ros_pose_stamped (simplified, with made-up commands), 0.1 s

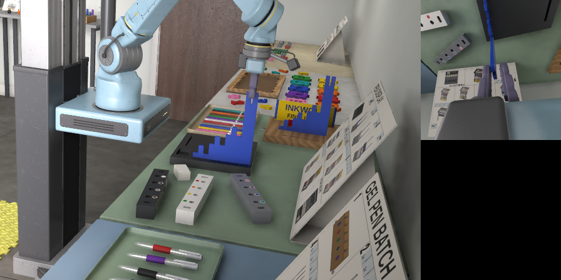R 532 -326 211, -1 0 -100, -5 100 0, 15. Base. Camera 667 -1573 494, -17 93 -31, 97 21 9
pose: {position: {x: 0.5316, y: -0.3263, z: 0.2109}, orientation: {x: 0.027, y: -1.000, z: 0.000, w: 0.003}}
gripper: {position: 0.0150}
base: {forward: 0.0000, left: 0.0000, turn_left: 0.000}

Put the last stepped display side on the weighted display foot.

pose: {position: {x: 0.5431, y: -0.3055, z: 0.2429}, orientation: {x: 0.027, y: -1.000, z: 0.000, w: 0.004}}
gripper: {position: 0.0180}
base: {forward: 0.0000, left: -0.0002, turn_left: 0.000}
